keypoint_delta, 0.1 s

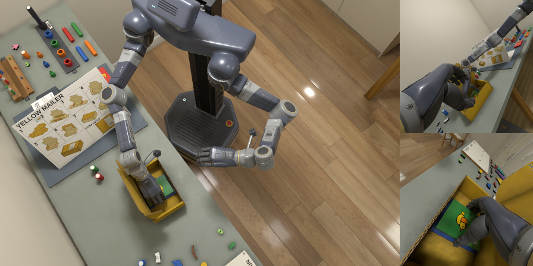R -266 1460 265, 0 100 -1, 55 -1 -83, 87, tips 16 -6 125, 21 96 126, 4 96 125, -13 96 122, -28 93 108. L -38 1260 358, -57 82 6, 81 57 -9, 49, tips 14 -15 124, 21 -79 125, 4 -79 125, -13 -79 122, -27 -82 110. Base. Camera 2372, -5 94 34, 100 5 0

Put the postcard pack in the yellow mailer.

R500499500498500504502500496t500498500i500502500m500502500r500503500l500502499 L500500500504502500497497501t500499500i500500500m500500500r500500500l500501500 B500500500
